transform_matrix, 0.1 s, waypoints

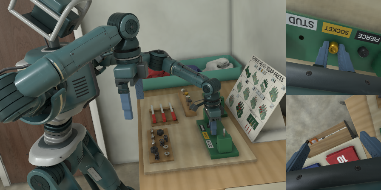R 383 -260 410, 0 0 -100, 0 100 0, 110. L 567 212 53, 0 0 -100, -26 97 0, 21. Base. Camera 610 -943 735, -26 88 -39, 97 23 -12
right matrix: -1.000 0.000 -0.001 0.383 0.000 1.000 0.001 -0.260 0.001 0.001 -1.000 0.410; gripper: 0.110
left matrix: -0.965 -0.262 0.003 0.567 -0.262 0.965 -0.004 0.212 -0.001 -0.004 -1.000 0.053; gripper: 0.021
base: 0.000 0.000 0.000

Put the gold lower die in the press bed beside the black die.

right matrix: -1.000 0.000 -0.001 0.384 0.000 1.000 0.001 -0.260 0.001 0.001 -1.000 0.410
left matrix: -0.965 -0.261 0.008 0.567 -0.261 0.965 0.002 0.212 -0.008 0.000 -1.000 0.046; gripper: 0.000
